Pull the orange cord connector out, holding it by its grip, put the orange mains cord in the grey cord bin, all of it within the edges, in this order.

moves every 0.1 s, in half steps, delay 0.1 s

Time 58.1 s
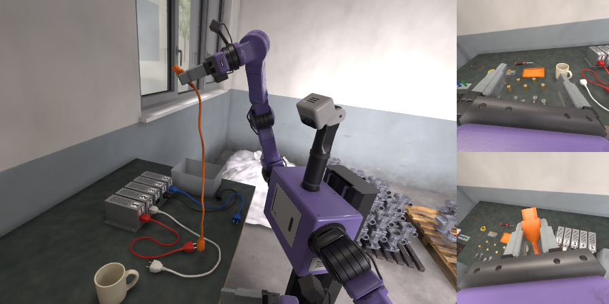C523 R468516409411544488487500599029e539552468 L504597302403516517521530593094e621643295

R503436620497506518500
R504440626497506518500
R503446630498506516500
R505450630498504514500e502510581
R505454630498504514500e495516576
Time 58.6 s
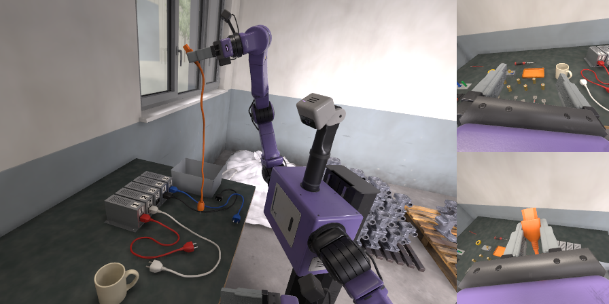C523 R469502435406532491491500600029e542551485 L504597303403516517521530593094e621643295

R503458628498504514500e488522571
R501462628498504512500e486524565
R504466626498504512500e489524559
R504470622499504510500e496524556
R507472620501504510500e497524550
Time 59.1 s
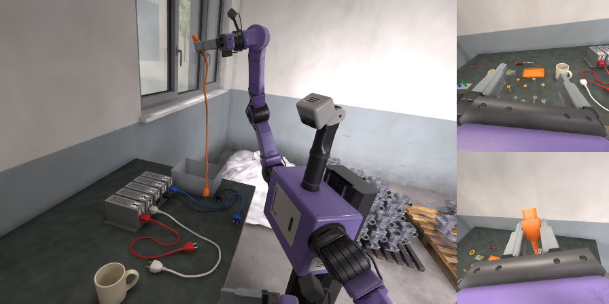C523 R470494463403523493493501600029e540555501 L504597303403516517521530593094e621643295

R505474616501504510500e499522546
R505480614501506510500e502522543
R504484612501508508500e500522538
R506486608501508508500e501520533
R505488602499508506500e502520529
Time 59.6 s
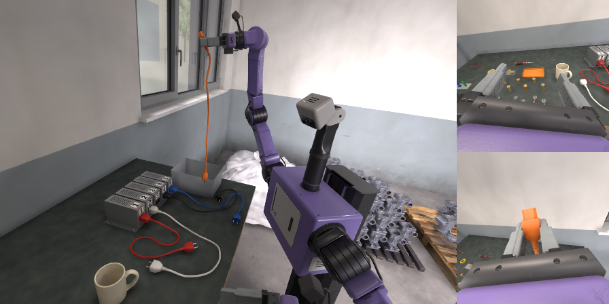C523 R471489488401516497497500600029e540560511 L504597303403516517521530593094e621643295

R506492594499510506500e502518527
R508494586499510506500e499516522
R507496578501510506500
R504496567501510506500
R504496555501510504500
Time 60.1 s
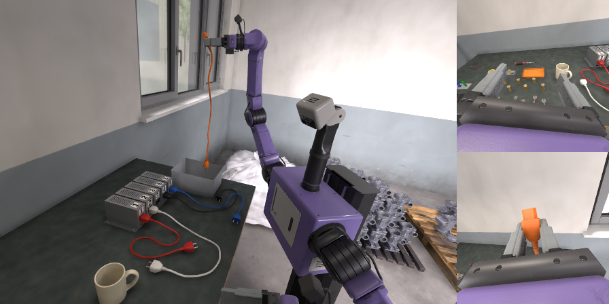C523 R472488508401511503503500600029e540564517 L504597303403516517521530593094e621643295

R504498541
R504500527500504502500
hold
hold
hold
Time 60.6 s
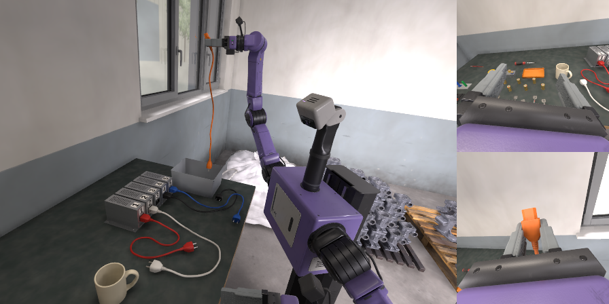C523 R473488515401509507507500600029e541565519 L504597303403516516521530593094e621643295

hold
hold
hold
hold
hold
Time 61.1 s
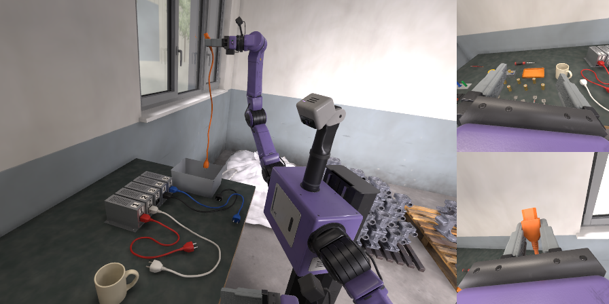C523 R473488515401509507507500600029e541565519 L504597303403516516521530593094e621643295

hold
hold
hold
hold
hold
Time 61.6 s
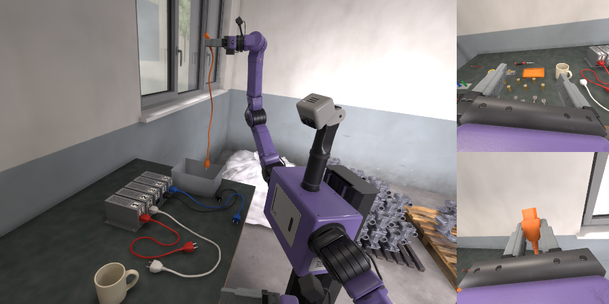C523 R473488515401509507507500600029e541565519 L504597303403516516521530593094e621643295

hold
hold
hold
hold
hold
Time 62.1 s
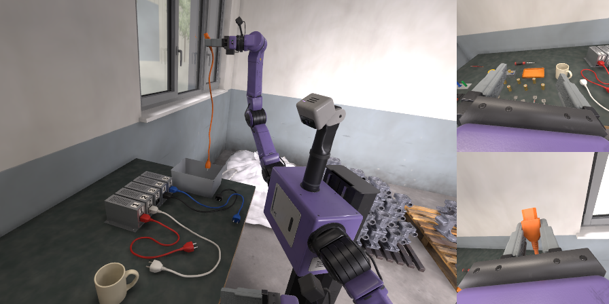C523 R473488515401509507507500600029e541565519 L504597303403516516521530593094e621643295

hold
hold
hold
hold
hold
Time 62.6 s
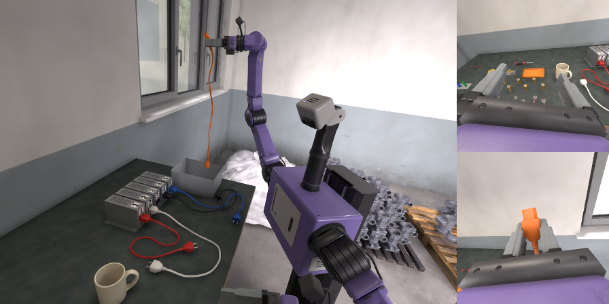C523 R473488515401509507507500600029e541565519 L504597303403516516521530593094e621643295

hold
R503508496498500498500
R503522490499502496500e492512511
R509542483497502492500e487524520
R510562475496502487500
R513582468494502483500
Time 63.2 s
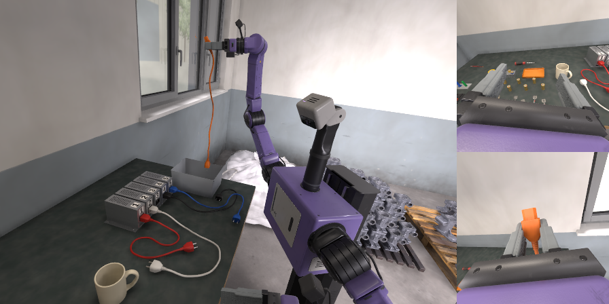C523 R474492513401511508508501600029e540567521 L504597302403516517521530593094e621643295

R512598461495502481500e490544539
R510614457495502479500e488550539
R506624456495502477500e490552539
R498632457498500475500e494554538
R492632460500498476500
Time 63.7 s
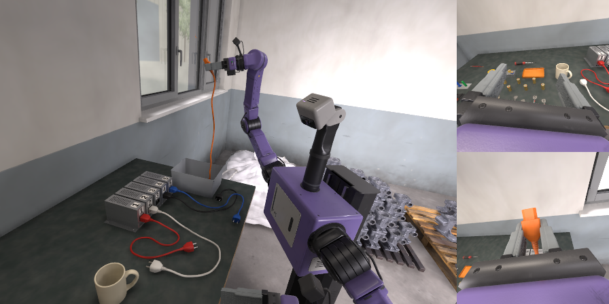C523 R476515504404525509511503599029e538578530 L504597303403516517521530593094e621644295

R481632467501496478500
R470630473503494480500
R455626479507492483500
R442620485508490485500
R430614494510486489500
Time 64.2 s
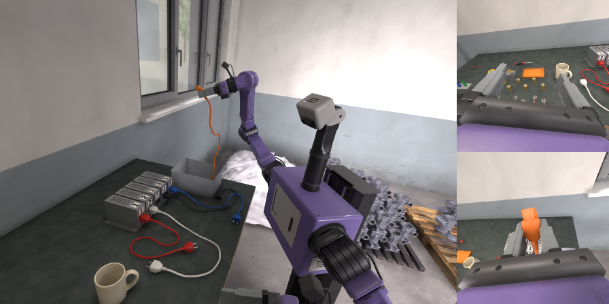C523 R470543498408538507507499600029e537591538 L504597303403516517521530593094e621643295

R421610501509484493500
R414604508508484497500
R409600511506484499500
R405598514502486500500
R405596516498488502500
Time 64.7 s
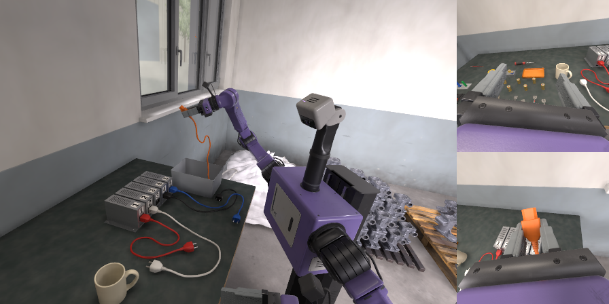C523 R452567499409542500496493600029e538604543 L504597303403516517521530593094e621643295

R404596520492490503500
R408596523485494504500
R415596526479496503500
R424596525473498502500
R437594527470500498500
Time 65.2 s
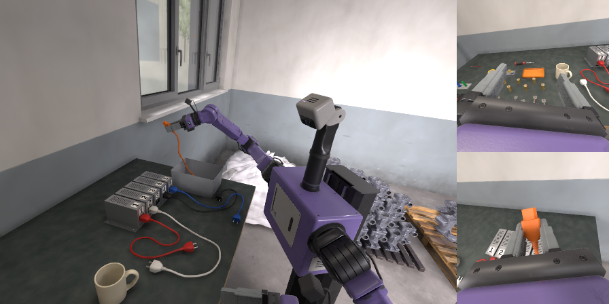C523 R432588503409540491491501600029e541612545 L504597303403516517521530593094e621643295

R452592527466500495500
R472590528467500491500
R490590529466500487500
R516588529468498483500
R536586528469496477500
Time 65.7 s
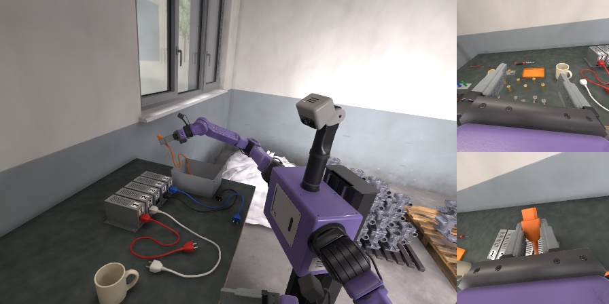C523 R424608509411542481491526596029e545616547 L504597303403516517521530593094e621644295

R561582527472496474500
R577580525474496470500
R592580524479496467500
R600580521481494463500
R604582519486494459500e570518504
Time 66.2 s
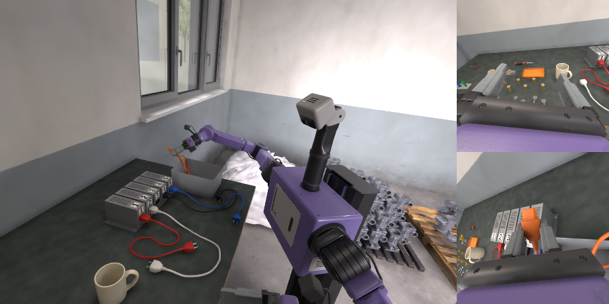C523 R439626515422554469497546589029e558623549 L504597303403516517521530593094e621643295

R603582517488498458500
R595582516492502456500
R585582512496504457500
R571586510502508456500
R559586509506512456500
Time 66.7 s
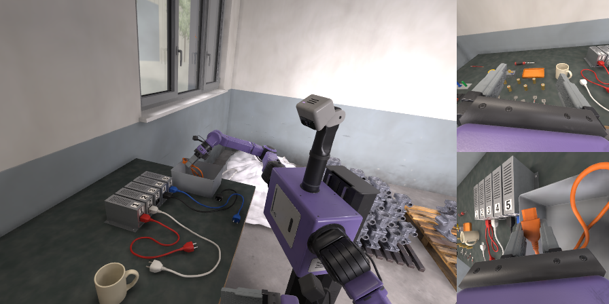C523 R459644518441572464512552585029e571626550 L504597303403516517521530593094e621644294

R546584505512514457500
R534580505516516460500
R522574503517518464500
R514568502519518470500
R508560501518516476500
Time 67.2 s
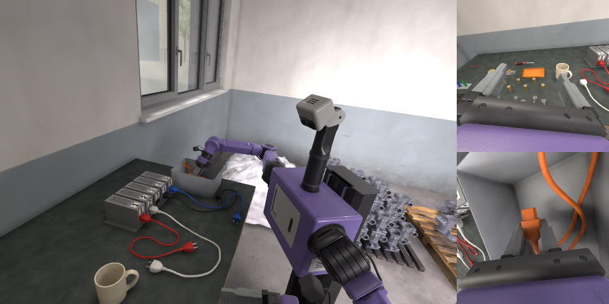C523 R468662519461589477535537586029e571623550 L504597302403516516521530593094e621644295

R504550501515514480500
R502534500512512486500
R500522500510508489500
R500512500
hold
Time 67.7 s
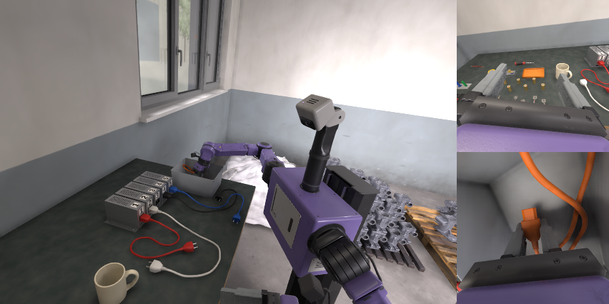C523 R468671519472595490546523586029e564622550 L504597303403516516521530593094e621644295

hold
R500500500500502500500
hold
hold
R502498500500500500519
hold
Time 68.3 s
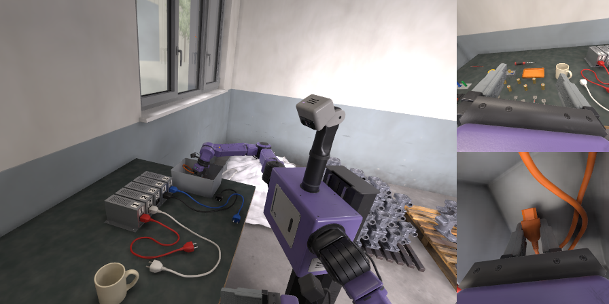C523 R468671519472596490547522585029e563621550 L504597303403516516521530593094e621644294

hold
R500500500
R500498500
R502486500
R504468503
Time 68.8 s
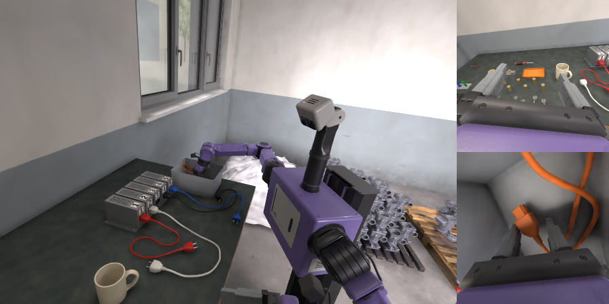C523 R468671519472596490547522585048e564621550 L504597303403516516521530593094e621644294

R508446503
R510426503e504490501
R514404504
R515388506502500500500
R515380506506498501500
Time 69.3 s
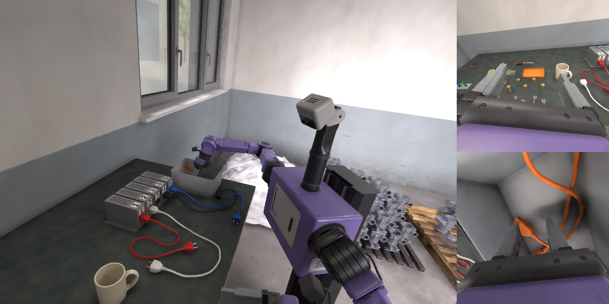C523 R470659519472596490547522585048e564620550 L504597303403516516521530593094e621643295

R511374508514498502500
R507374507522498503500
R503376508529498506500
R501386508531496507500
R501400508529496506500
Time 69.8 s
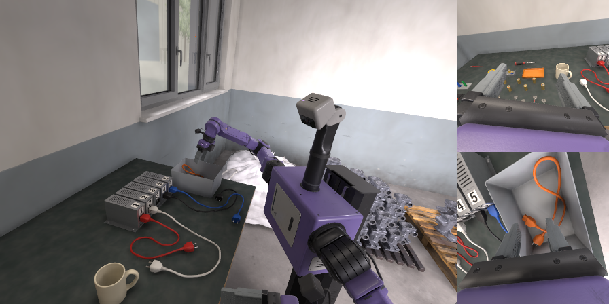C523 R473632521470595501545514588048e559618550 L504597303403516516520530593094e621643295

R499424506524498503500
R499448504518500503500
R498472502510500501500
hold
hold
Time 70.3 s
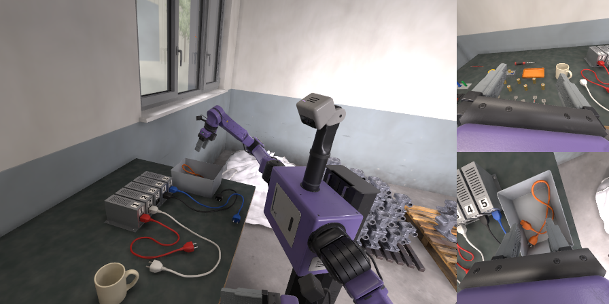C523 R473616522466593516544501590048e550615548 L504597302403516516520530593094e621643295

hold
hold
R500500500
hold
hold
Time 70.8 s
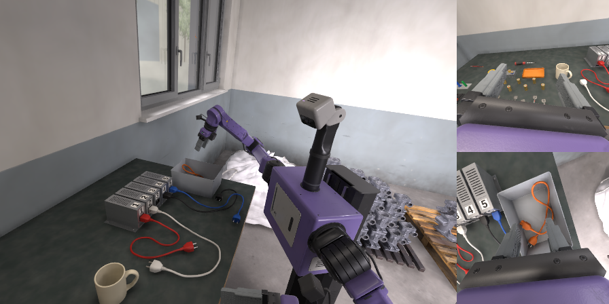C523 R473616522466593516544500590048e549615548 L504597303403516516521530593094e621643295

hold
hold
hold
hold
hold
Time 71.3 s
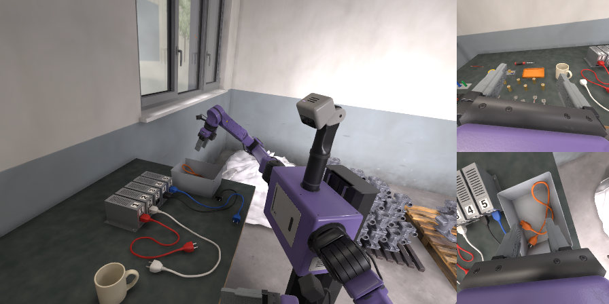C523 R473616522466593516544500590048e549615548 L504597303403516516521530593094e621643295

done
